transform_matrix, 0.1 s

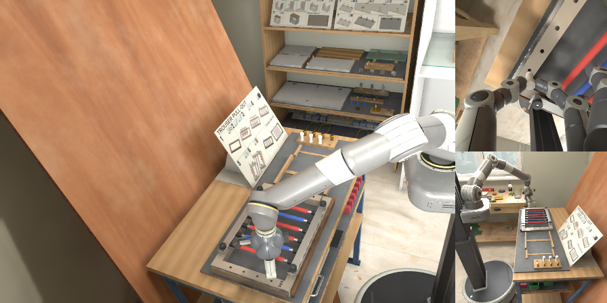R 580 362 970, 1 -5 -100, 26 -96 5, 10, tips 0 -19 175, 30 95 176, 0 15 177, -30 95 176. Base. Camera 372 1226 2060, 26 -78 -58, -97 -23 -12
matrix: 0.966 0.259 0.012 0.580 0.260 -0.965 -0.048 0.362 -0.001 0.050 -0.999 0.970; gripper: 0.010; thumb: 0.000 -0.019 0.175; index: 0.030 0.095 0.176; middle: 0.000 0.015 0.177; ring: -0.030 0.095 0.176
base: 0.000 0.000 0.000

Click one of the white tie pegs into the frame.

matrix: 0.966 0.259 0.013 0.580 0.260 -0.965 -0.048 0.361 0.000 0.049 -0.999 0.965; gripper: 0.000; thumb: 0.000 0.005 0.164; middle: 0.000 -0.021 0.157; ring: -0.030 0.096 0.176
